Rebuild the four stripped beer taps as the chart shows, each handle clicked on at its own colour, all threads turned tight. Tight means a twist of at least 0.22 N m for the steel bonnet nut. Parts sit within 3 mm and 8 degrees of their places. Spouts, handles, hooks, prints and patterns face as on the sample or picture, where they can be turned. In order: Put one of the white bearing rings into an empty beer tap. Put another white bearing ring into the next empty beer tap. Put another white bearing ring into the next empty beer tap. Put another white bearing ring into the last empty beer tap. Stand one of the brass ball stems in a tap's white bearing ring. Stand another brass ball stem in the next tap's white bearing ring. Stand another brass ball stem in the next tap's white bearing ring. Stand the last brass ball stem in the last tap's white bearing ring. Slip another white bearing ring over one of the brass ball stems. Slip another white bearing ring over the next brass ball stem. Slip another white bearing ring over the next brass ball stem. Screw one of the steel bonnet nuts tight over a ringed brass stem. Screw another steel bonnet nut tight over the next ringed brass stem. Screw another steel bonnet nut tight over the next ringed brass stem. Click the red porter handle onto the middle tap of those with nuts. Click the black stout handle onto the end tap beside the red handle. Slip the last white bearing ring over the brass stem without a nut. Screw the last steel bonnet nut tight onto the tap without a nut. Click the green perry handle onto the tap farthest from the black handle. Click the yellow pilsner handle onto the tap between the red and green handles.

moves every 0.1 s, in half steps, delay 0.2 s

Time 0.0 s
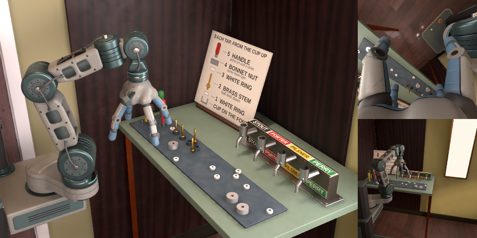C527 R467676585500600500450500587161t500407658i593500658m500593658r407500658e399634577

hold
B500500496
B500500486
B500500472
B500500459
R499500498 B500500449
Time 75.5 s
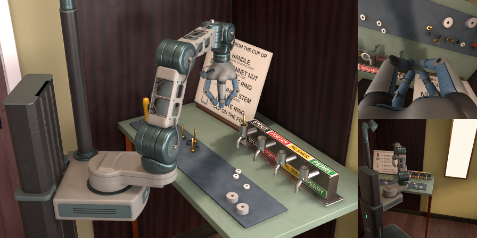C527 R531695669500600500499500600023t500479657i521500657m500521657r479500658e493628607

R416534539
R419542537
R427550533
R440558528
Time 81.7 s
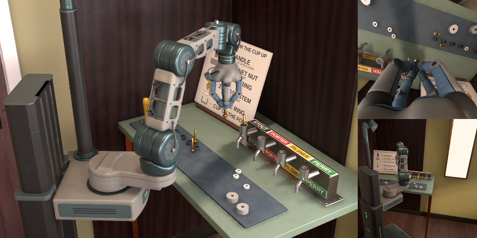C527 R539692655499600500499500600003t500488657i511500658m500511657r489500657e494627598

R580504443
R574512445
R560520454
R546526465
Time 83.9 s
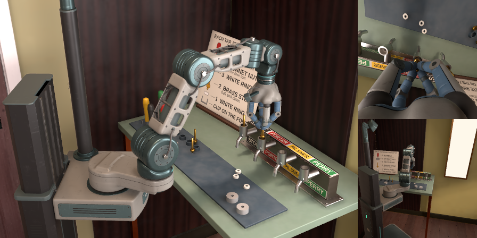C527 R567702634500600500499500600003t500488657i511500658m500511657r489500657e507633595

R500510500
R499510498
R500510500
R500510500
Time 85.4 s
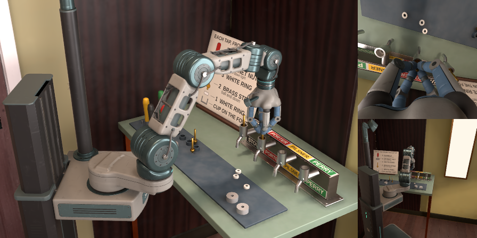C527 R567706634500600500499500600004t500488657i511500658m500511658r489500658e507633595

Rt500495500i507500500m500507500r494500500
Rt500491500i510500499m500510499r491500499
Rt500494500i507500500m500507500r493500500
Ri503500500
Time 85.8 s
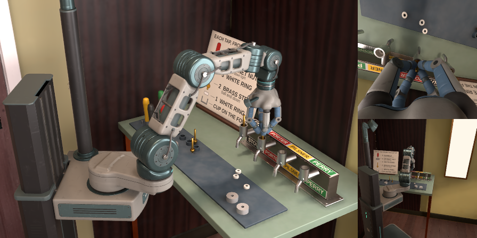C527 R567706634500600500499500600015t500483657i517500658m500517658r483500658e507633595

Rm500501500r499500500
hold
R500496500
R500484500
R497470500
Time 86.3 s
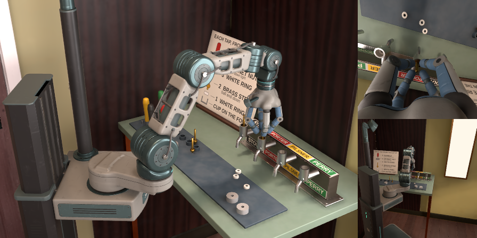C527 R567706634500600500499500600022t500479657i520500658m500521657r480500657e507633595

R488458507
R474452519
R449464539
R428478553
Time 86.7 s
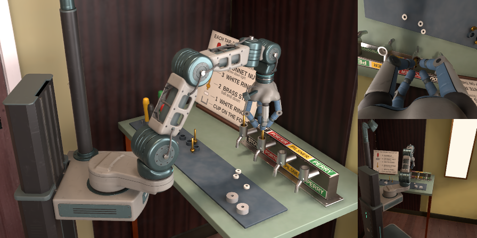C527 R565698636500600500499500600022t500479657i520500658m500521657r480500657e505631595

R415492561
R414502562
R414510562
R414514562
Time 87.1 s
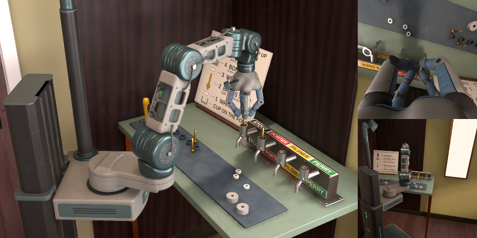C527 R550695646500600500499500600022t500479657i520500658m500521657r480500657e498629596

R414520562
R415526561
R418534558
R422540556
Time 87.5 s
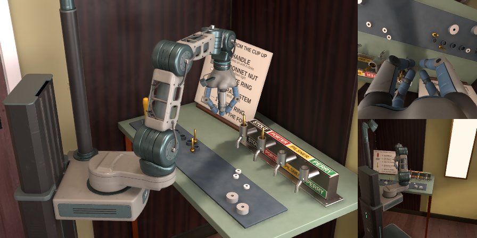C527 R531699660500600500499500600022t500479657i520500658m500521657r480500657e492627599

R428550551
R438556545
R457558530
R475552517
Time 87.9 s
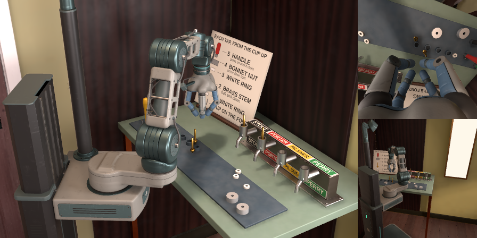C527 R514709671500600499499501600022t500479657i520500658m500521657r480500657e489627605

R489540506
R498526501
R502512499
hold
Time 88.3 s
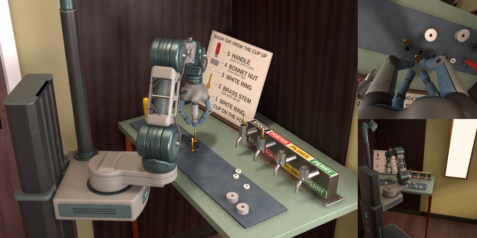C527 R509719675500600500499500600022t500479657i520500658m500521657r480500657e488628611

hold
R500502500
R500520500
R500536500
R500536500e505516509
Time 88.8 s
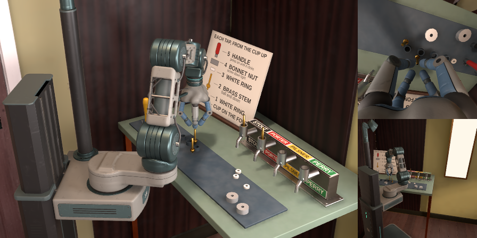C527 R510720675500600500499500600022t500479657i520500658m500521657r480500657e489629611

R499530498
R499518498
R500510500
hold
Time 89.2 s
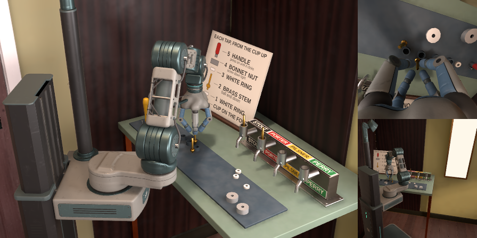C527 R509728675500600500499500600022t500479657i520500658m500521657r480500657e489631613

R500502500
hold
R500500500
Rt500504500i494500499m500495500r505500500
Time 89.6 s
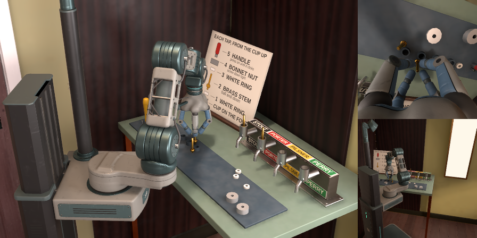C527 R509729675500600500499500600022t500479657i520500658m500521657r480500657e490631614

hold
Rt500504500i495500500
Rt500504500i496500500m500495500r505500500
Rt500504500i496500500m500495500r505500500
Rt500504500i495500500m500495500r505500500
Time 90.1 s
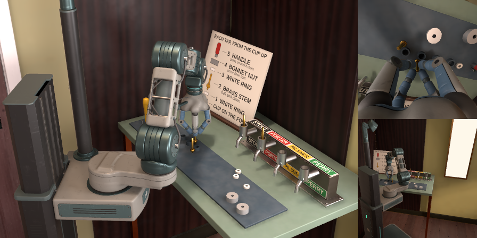C527 R509729675500600500499500600014t500483657i515500657m500516657r484500657e490631613

Rt500504500i495500500m500495500r505500500
Rt500504500i499500500m500495500r501500500
Rt500503500i500500499m500499499
Rt500503498i494500496m500494496r506500496
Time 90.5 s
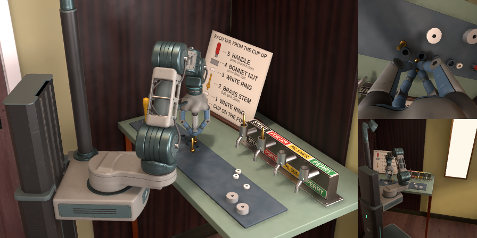C527 R509729675500600500499500600006t500487658i512500658m500512658r488500658e489631613

Rt500505496i489500494m500490494r512500494
Rt500507495i485500493m500486492r514500492
Ri487500493r513500493
Ri487500494
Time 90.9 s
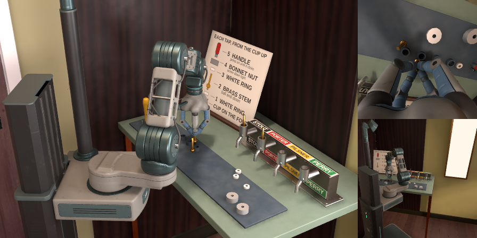C527 R509729675500600500499500600004t500489657i511500657m500511657r489500657e490631614

Ri488500494
hold
hold
hold
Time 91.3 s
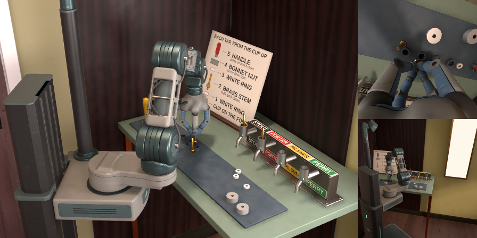C527 R509729675500600500499500600003t500489656i511500657m500511657r489500657e490631613

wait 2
R500496500
R500484500
R502470499
R505446493
R511426488
R528416475
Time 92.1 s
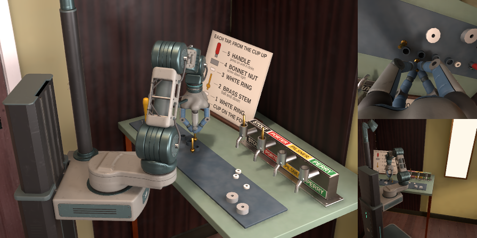C527 R510726675500600500499500600003t500489656i511500657m500511657r489500657e489631612

R544418459
R560428447
R566440439
R572450434
